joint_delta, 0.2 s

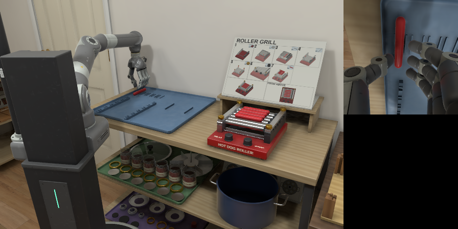R joints -19 67 -57 49 20 101 60, 793 -25 68, 0 0 -100, -37 -93 0, 24, tips 0 -25 176, 30 22 178, 0 23 178, -30 23 178. Torso joints 695. Base. Camera -938 -619 620, 90 20 -39, 20 -98 -5

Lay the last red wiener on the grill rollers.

R498506503507509486503499t500500500i500500500m500500500r500500500
